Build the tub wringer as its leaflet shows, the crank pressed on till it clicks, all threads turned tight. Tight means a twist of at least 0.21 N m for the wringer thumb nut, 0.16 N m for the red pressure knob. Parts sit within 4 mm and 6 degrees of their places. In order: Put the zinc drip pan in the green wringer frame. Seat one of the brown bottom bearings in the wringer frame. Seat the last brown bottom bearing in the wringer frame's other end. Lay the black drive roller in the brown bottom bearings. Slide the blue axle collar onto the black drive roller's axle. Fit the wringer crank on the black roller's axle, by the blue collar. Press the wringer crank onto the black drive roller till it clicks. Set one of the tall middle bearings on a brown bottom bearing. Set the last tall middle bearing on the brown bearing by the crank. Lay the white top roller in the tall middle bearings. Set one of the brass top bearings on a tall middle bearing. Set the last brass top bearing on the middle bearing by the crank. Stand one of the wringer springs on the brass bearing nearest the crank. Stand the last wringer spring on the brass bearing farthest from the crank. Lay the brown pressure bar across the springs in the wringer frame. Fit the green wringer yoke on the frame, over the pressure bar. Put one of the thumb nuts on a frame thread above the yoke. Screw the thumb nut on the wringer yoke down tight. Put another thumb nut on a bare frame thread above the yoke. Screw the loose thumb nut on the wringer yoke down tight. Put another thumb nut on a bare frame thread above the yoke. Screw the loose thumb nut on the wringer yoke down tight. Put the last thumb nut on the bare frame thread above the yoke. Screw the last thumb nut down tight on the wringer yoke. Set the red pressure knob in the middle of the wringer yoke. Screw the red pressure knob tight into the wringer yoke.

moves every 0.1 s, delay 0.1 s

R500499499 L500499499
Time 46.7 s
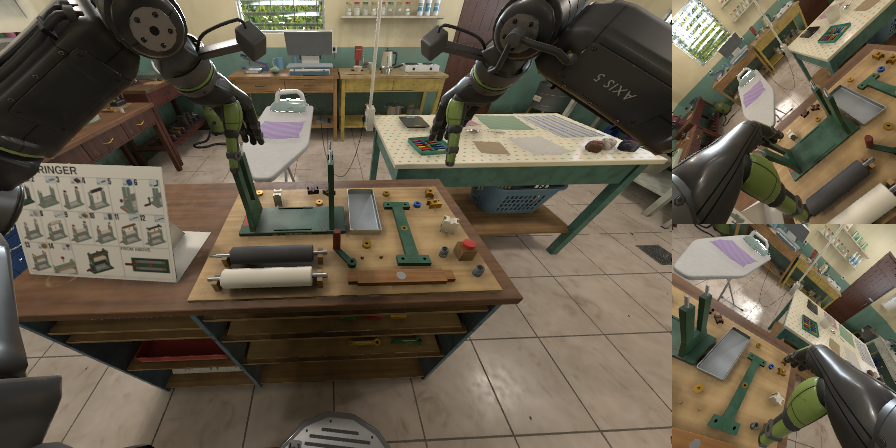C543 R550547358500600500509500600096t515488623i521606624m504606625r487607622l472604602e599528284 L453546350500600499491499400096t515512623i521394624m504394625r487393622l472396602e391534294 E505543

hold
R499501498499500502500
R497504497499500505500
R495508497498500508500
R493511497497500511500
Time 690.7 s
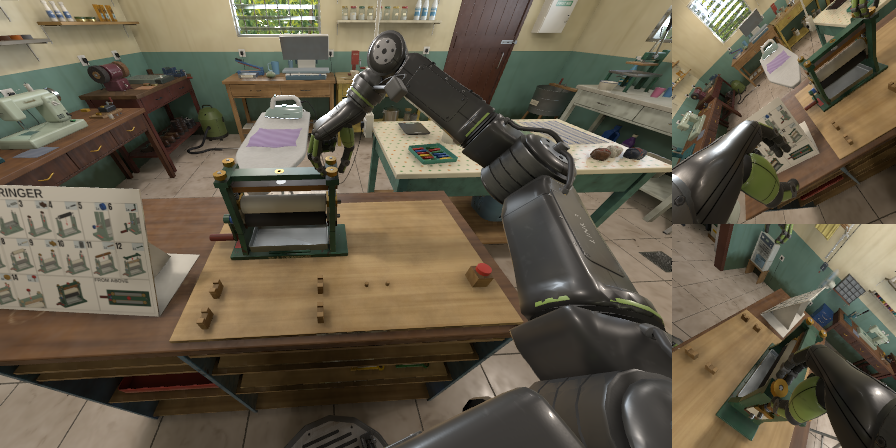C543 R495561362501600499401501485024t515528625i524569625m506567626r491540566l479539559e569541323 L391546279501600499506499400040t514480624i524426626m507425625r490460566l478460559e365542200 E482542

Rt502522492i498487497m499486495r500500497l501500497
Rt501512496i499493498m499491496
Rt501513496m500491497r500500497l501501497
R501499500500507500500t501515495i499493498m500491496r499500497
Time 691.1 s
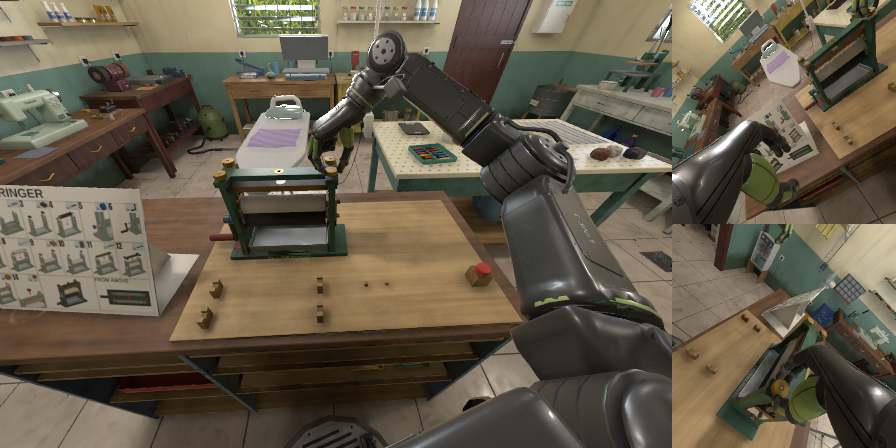C543 R495561362501600499401501485019t516531624i524565625m506565625r491540563l479539557e568541324 L391546279501600499506499400040t514480624i524426626m507425625r490460566l478460559e365542200 E482542

R501499499500526500500m500491497l500500498
R501500499500544500500t500515495i499494499r500500497l500500498
R501500498500552500500l500500498
R501500498500553500500t500518494i499493498m500490496r500501497l500501498e516484490
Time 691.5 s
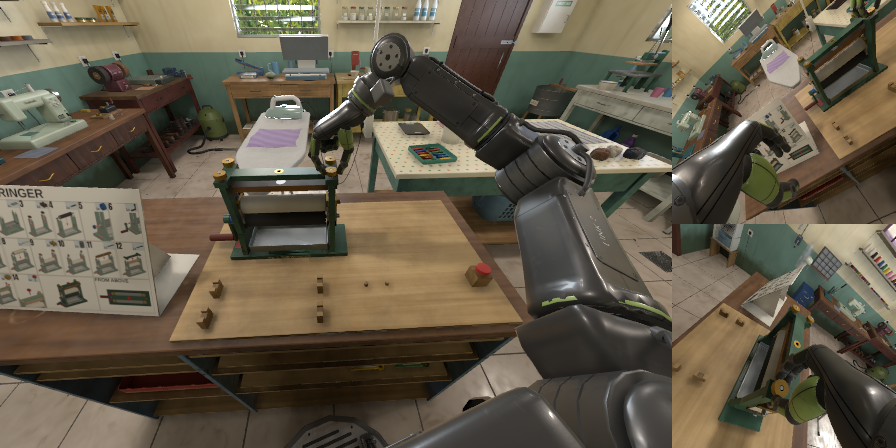C543 R495561362502600499402502520019t516531624i524565625m506565625r490540560l479540554e575540321 L391546279501600499506499400040t514480624i524426626m507425625r490460566l478460559e365542200 E482542

R501500499500552500500t501519493i499491497m499488495l500501498
R501500499500552500500
R500500499500554500500i498492498r500501499l500501499
R501500500500557500500l500501499
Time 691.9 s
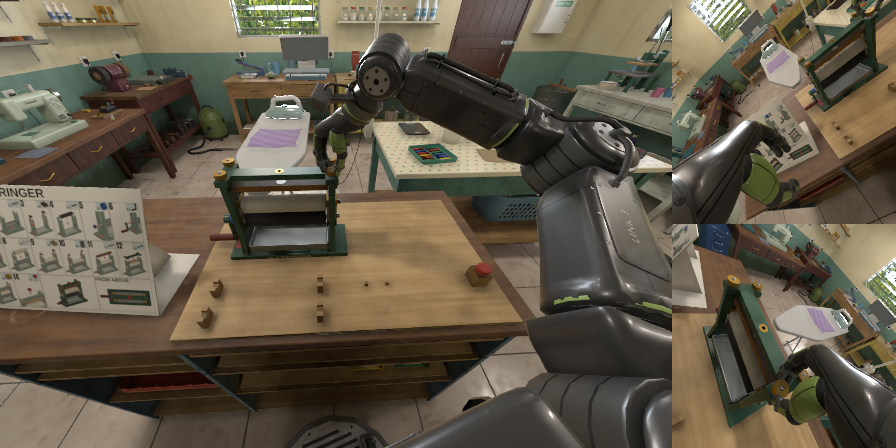C543 R494561362501600499444502583019t515531623i524564625m506566625r490541557l478541552e578533319 L391546279501600499506499400040t514480624i524426626m507425625r490460566l478460559e365542201 E482542

R501500500500559500500r500501499e459478506
R501501500500560500500e452473502
R501501499499560499500t502517494i499493498m500490496r499501499e447463494
R501501499499560499500t502518494e442458486
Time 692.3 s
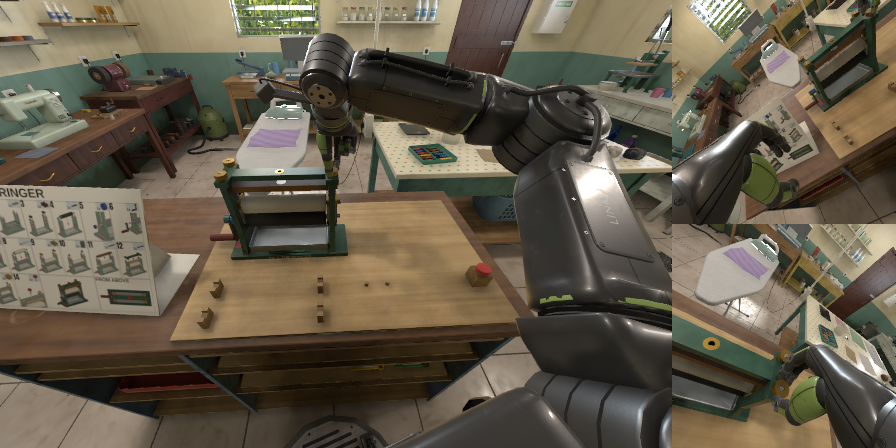C543 R494561362500600499526501596019t515531623i523564625m506565625r490542556l478542551e562524321 L391546279501600499506499400040t514480624i524426626m507425625r490460566l478460559e365542201 E482542

R502501499500560499500t502519494i499492498m500489496e438463481
R502501500500560499500r500501500e439486487
R502500500500549500500t500511497i499496499m500494498e452502494
R502500499500525500500t500501500i499500500m500499500r500499500
